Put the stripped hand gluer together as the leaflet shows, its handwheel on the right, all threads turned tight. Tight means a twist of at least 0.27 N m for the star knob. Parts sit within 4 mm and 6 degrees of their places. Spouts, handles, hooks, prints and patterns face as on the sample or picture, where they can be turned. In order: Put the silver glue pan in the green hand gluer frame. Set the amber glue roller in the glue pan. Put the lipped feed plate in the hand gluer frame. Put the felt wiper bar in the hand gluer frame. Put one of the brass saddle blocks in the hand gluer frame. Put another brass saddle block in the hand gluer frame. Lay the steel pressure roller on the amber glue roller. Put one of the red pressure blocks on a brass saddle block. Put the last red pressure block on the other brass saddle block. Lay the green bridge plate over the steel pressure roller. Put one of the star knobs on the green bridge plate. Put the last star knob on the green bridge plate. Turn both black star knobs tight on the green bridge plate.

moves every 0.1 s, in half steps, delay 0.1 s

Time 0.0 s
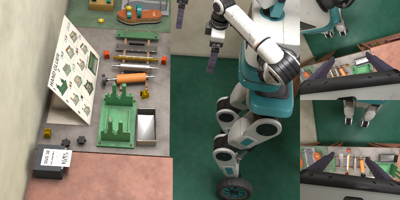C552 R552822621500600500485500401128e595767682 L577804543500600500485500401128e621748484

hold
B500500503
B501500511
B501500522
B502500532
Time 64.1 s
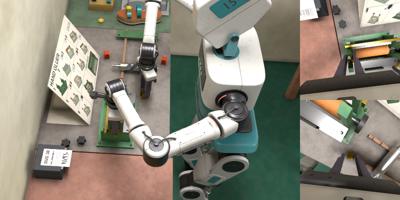C552 R516893570500600500464500593044e526786633 L486877507500600501502499600023e524810441

R500514500
R500504500
hold
R500498500500498500460
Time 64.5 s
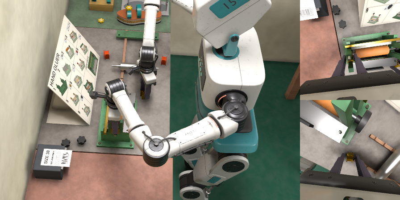C552 R516896570500600500464500593044e525789633 L486877507500600501502499600032e524810441

R500500500500498500460
R500500500500500500460
hold
R500500500500500500460
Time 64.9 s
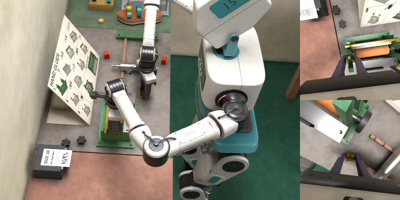C552 R516896570500600500463500593040e525789633 L486877507500600501502499600032e524810441

hold
hold
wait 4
R500484500 L500474500
R498462500500502500500 L500442500
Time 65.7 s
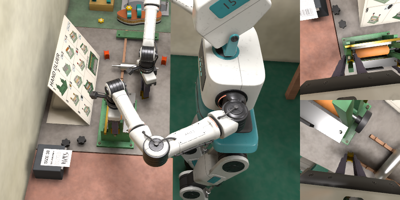C552 R516895570500600500463500593023e525788633 L486875506500600501502499600032e524809441

R489432493500506500500 L498410496
R477406488500508500500 L489396487500496500511
R466398481500512500500 L464424456500486498500
R460402478500516500500 L441470426498476498500
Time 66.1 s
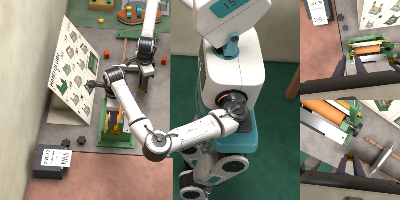C552 R513879568500600500468500595023e528782635 L484856504499600501500499600032e524802441

R454406476500518500500e508458479 L430516411498472500500
R452408473500520500500 L428544409500472500500
R445416469500522500500 L430556411500470500500
R435428464500526502500 L430560411500470502500
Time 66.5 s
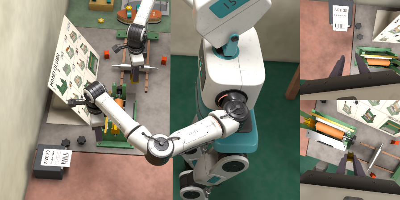C552 R501856562501600500484500599023e530772629 L467862482501600501475499597043e526803437

R429454461500528502500 L428560411498472502500
R431480463500526502500 L432556415498474502500
R456508478500516500500 L448546435498480502500
R486524495 L466530457498486502500
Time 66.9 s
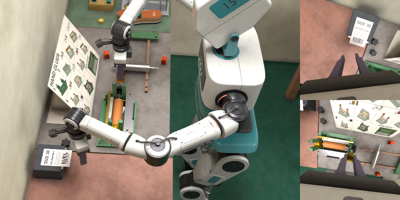C552 R488850555501600500502500600023e526771619 L454873466501600501458500591043e524807440

R500524502 L482514480
R502516502500500502500 L494504495500498502500
R500508500
hold
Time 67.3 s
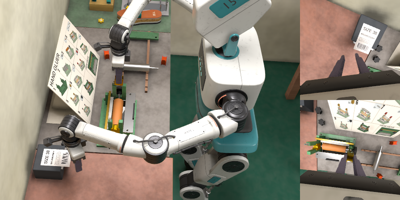C552 R487855554500600500503500600023e525773618 L451876462501600501454500589043e523809443

hold
hold
R502502500
R502506500
R500510502
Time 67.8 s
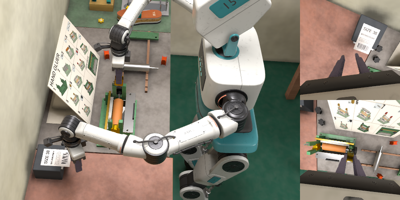C552 R487855554500600500502500600023e525773618 L451876462500600501454500589043e523809443

R500512500
R500508500
hold
hold
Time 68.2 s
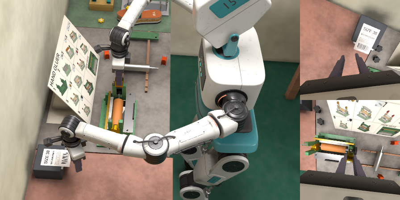C552 R487858555500600500503500600023e524774618 L451876462500600501454500589043e523809443

R500516500
R500536500
R500550500e492514495
R500554500
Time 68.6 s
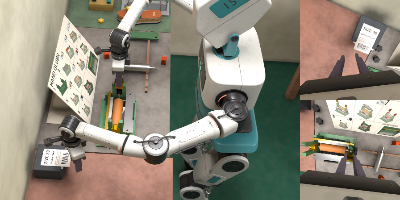C552 R487862555500600500503500600023e523776618 L451876462500600501454500589043e523809443

R500550500 L500500500
R502544500
R500532500
R500522500
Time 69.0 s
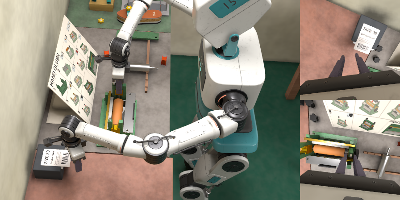C552 R487874555500600500502500600023e521781617 L451876462500600501454500589043e523809443

hold
R500502500
hold
hold
R500500500500500500510
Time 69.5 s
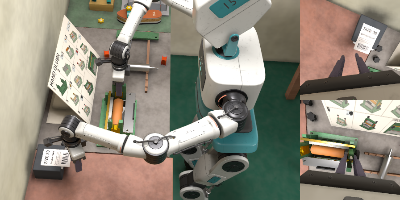C552 R487876555500600500503500600023e521782616 L451876462500600501454500589043e523809443

R500500500500500500509
hold
hold
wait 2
R500486500
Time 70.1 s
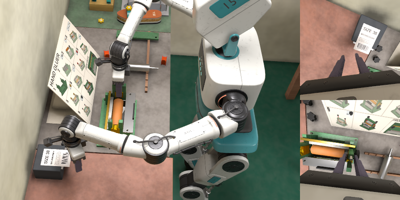C552 R487876555500600500502500600032e521782616 L451876462500600501454500589043e523809443

R500460500
R502430504
R505402513
R512418541500500500526
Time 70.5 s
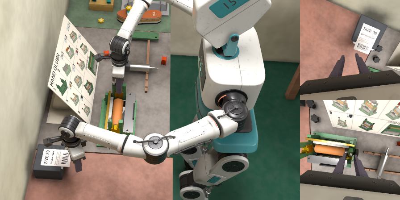C552 R488865555500600500502500600032e524775619 L451876462500600501454500589043e523809443

R524474583
R532524608e541504592
R532552610e542518588
R532564604e542528582
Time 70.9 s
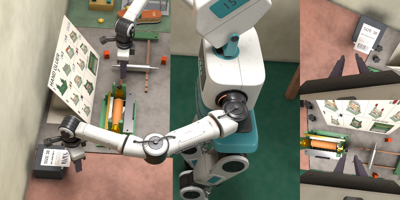C552 R492860571499600500503500600032e531774633 L451876462500600501454500589043e523809443

R530568601
R530566601e547552579
R530566601e555564580
R526558587e552564565
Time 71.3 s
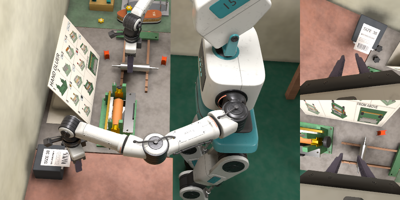C552 R499874594500600500502500600058e541783652 L451876462500600501454499589043e523809443

R520542562e542546544
R511524537
R503510514
hold
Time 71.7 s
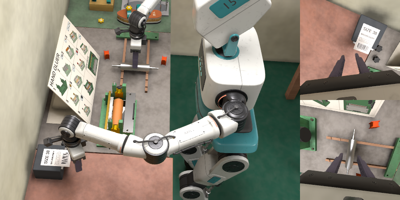C552 R504884608500600500502500600058e551793663 L451876462500600501454500589043e523809443

R500500500
hold
R500508500
R500524500
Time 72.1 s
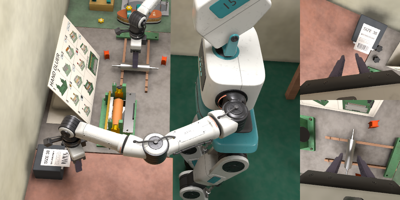C552 R504884609500600500502500600058e551793663 L451876462500600501454500589043e523809443

R498538500
R498540500e492526499
R500534498e498528504
R500526500
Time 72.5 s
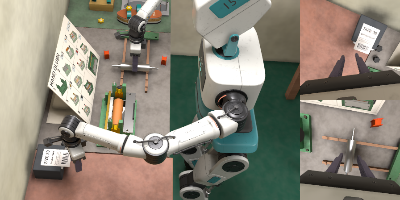C552 R504891609500600500502500600058e549797662 L451876462500600501454500589043e523809443

R500516500
hold
hold
R500500500500500500460
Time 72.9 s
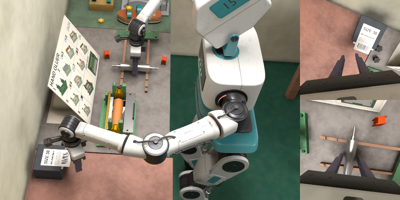C552 R504895609500600500503500600058e548799662 L451876462500600501454500589043e523809443

R500500500500500500460
R500500500500500500460
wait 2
R500500500500500500461
hold
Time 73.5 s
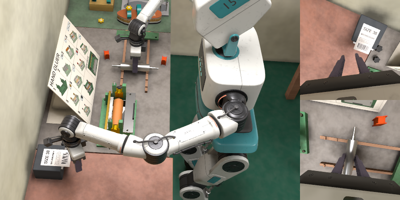C552 R504895609500600500503500600037e548799662 L451876462500600501454500589043e523809443

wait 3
R500482500
R498462498
R492426479500490502500
R490400459500476500500
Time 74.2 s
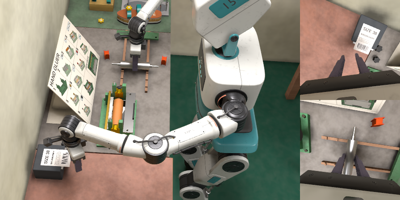C552 R504890608500600500502500600037e549798662 L450876462501600501454500589043e523809443

R486400436500464500500
R484414420500454500500e454456453
R482422412500450500500e449454443
R480422412500450502500e454458439
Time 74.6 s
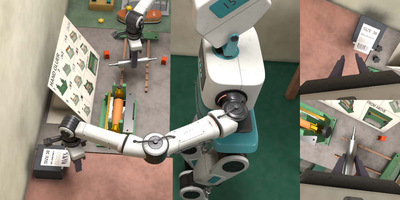C552 R501871593501600501472500596037e543790656 L450876462500600501454500589043e523809443

R482424412498450502500e458464438
R480426412498450500500e460466434
R479444406500446500500e455476423
R478466397500442502500e454486413
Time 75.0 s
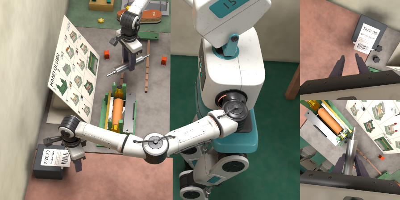C552 R496855574501600500437500577037e533782641 L451876462500600501454500589043e523809443

R478488391498440502500e455498407
R476502389498438502500e457510403
R476510389498436502500e463516400
R476512391498438500500e472520399
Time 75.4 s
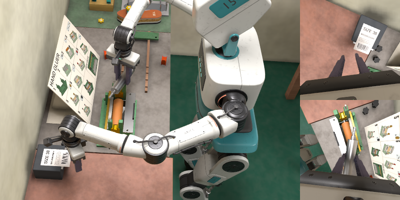C552 R491854549500600500408500539037e522781620 L450876462500600501454500589043e523809443

R481508410500448502500e482516412
R484506432500460502500
R489504465498478502500
R495506491
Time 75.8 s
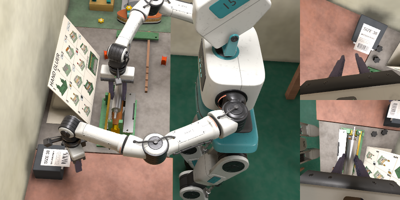C552 R487857531501600501400501503037e517785600 L450876462500600501454500589043e523809443

hold
hold
R500494500
hold
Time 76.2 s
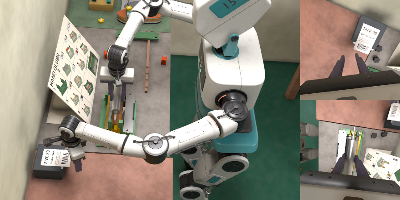C552 R487858531500600500400500503037e517786600 L450876462500600501454500589043e523809443

R500498500
R500518500
R500540500
R500552500
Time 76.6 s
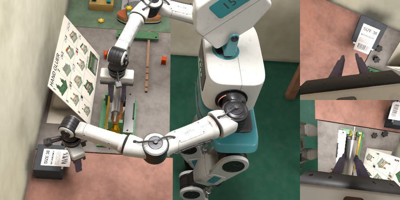C552 R487862531500600500400500503037e517787599 L451876462500600501454500589043e523809443

R502552502
R502540500
R500524500
R502514500
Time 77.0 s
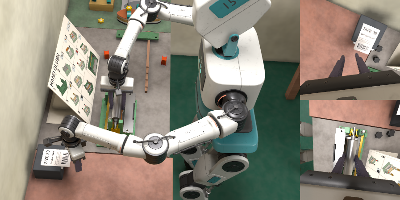C552 R487873531500600500400500503037e515793599 L450876462500600501454500589043e523809443

R502508500
R500502500
hold
hold
R502500500500500500513
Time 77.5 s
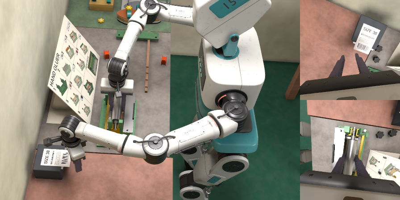C552 R487875531500600500400500503037e515795599 L451876462500600501454500589043e523809443

hold
hold
hold
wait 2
R500496500
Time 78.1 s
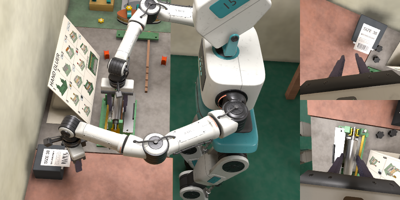C552 R487875531500600500400500503050e515795599 L451876462500600501454500589043e523809443

R500476500
R497452506
R493434533500498500500
R488430563500494500494
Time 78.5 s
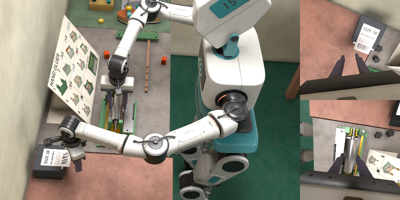C552 R487870531500600500400500503050e516792600 L451876462500600501454500589043e523809443

R483448593500492500500
R480472609502492498500
R477496614502492498500e522496584
R477514616500492500500e526504585
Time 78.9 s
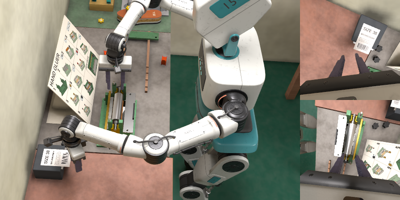C552 R483858550500600500400500498044e519787616 L451876462500600501454500589043e523809443

R477530612500494500500
R478542608502494498500
R478548606502492498500
R480548607500492500500
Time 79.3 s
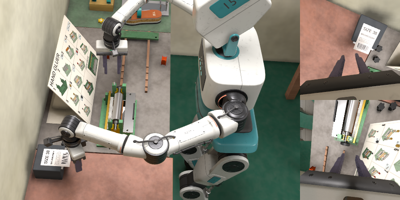C552 R478864575500600500400500492044e525791634 L451876462500600501454500589043e523809443

R480546609500494502500
R480548609502494500500
R478548608502492500500
R478548606500492500500e525520533
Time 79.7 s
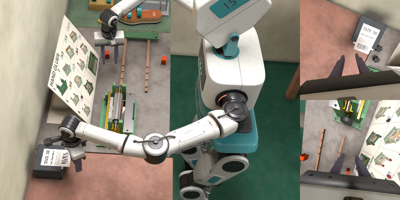C552 R474875600500600500401500487044e532798646 L451876462500600501454500589043e523809443

R478548606500492500500e522520526
R478544602502494500500e514520517
R484534581502494500500
R489522553
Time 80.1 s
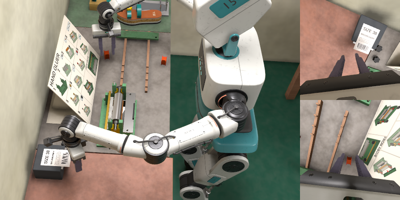C552 R469885623501600500402501481044e536802652 L451876462500600501454500589043e523809443

R496512526
hold
hold
hold
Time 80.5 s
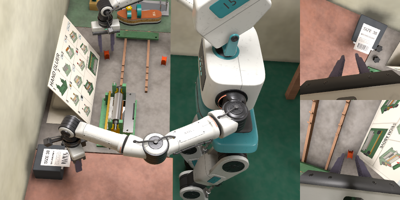C552 R468889631500600500402500479044e537804653 L451876462500600501454500589043e523809443

R500520500
R500538500
R500538500500502500500
R498528500
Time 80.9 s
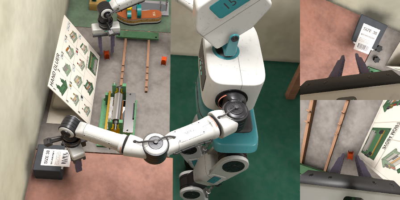C552 R468893631500600500402501479044e537806653 L451876462500600501454500589043e523809443

R500514500
hold
hold
R500500500500500500460
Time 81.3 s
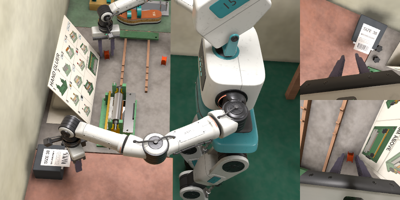C552 R468897631500600500402500480044e536808652 L451876462500600501454500589043e523809443

R500500500500500500460
R500500500500500500460
hold
R500500500500500500462
hold
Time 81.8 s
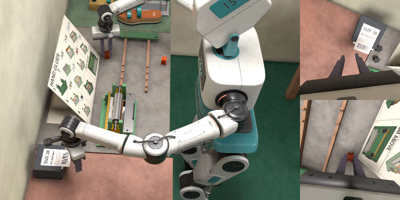C552 R468897631500600500402500480022e536808652 L451876462500600501454500589043e523809443

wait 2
R500482500
R500460496500498500500
R506432475500486500500
R513414447500474500500
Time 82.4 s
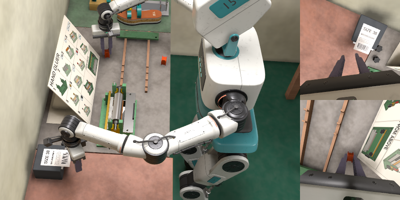C552 R468893630500600500402500479022e537806653 L451876462500600501454500589043e523809443

R520422422500462500500
R525440402500450498500e488468483
R528448394500446498500e480468474
R528448394498446498500
